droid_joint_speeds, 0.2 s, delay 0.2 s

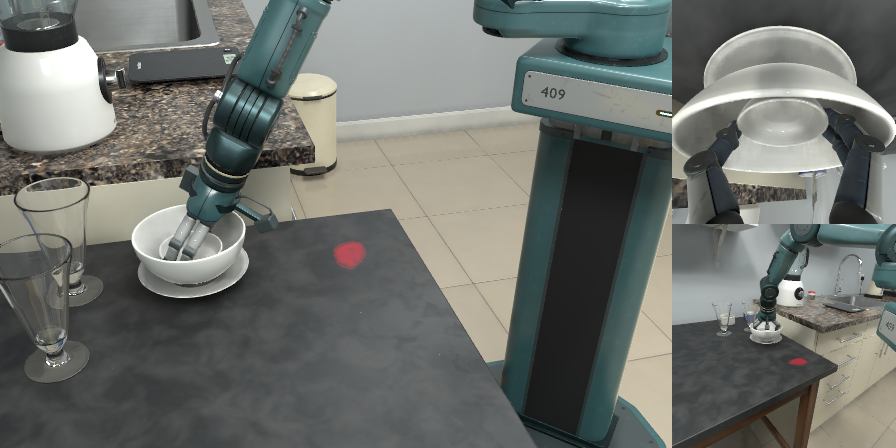R joints 59 -28 69 80 -56 21 4, 485 -408 48, 12 -41 -90, 96 28 0, 77, tips 0 -47 122, 10 43 123, -10 44 123. Torso joints 761. Camera 1064 180 565, -73 -45 -51, -53 85 0

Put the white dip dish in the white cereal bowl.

[0.00, 0.00, 0.00, 0.00, 0.00, 0.00, 0.00, 0.19, 0.000, -0.009, -0.001, 0.000, 0.016, 0.000, 0.000, 0.017, 0.000, 0.000]
